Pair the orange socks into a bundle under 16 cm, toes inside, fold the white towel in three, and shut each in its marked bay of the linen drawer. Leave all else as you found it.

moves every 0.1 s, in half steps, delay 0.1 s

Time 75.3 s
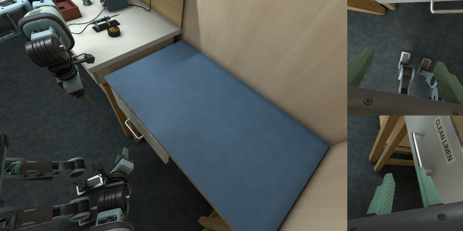C558 R456662303485555582560439552033e471599187 L422630350511599509544504410088e381579413

done
